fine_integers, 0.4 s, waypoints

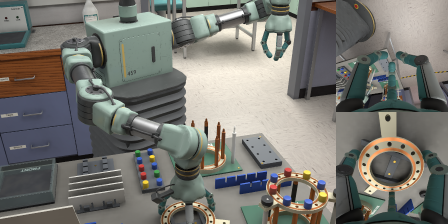R 650 -174 23, 0 0 -100, -87 50 0, 141, tips 0 -81 146, 67 38 147, -68 39 146. L 361 418 269, 0 0 -100, 14 99 0, 22, tips 0 19 147, 16 -10 146, -16 -9 147. Base. Camera 1258 -588 730, -76 46 -47, 53 85 -3
65046,-17432,2309,15725,-27160,31,14150,0,-8107,14590,6688,3781,14672,-6813,3869,14646,36051,41766,26931,2154,31325,-24,2181,0,1889,14680,1647,-950,14648,-1627,-945,14673,0,0,0

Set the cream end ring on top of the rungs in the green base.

64610,-16968,4407,15715,-27153,30,12384,0,-6812,14923,4340,2528,15172,-4272,2466,15144,36083,41749,26925,2158,31326,-20,2187,0,1886,14684,1653,-964,14645,-1576,-906,14690,-63,-32,-3
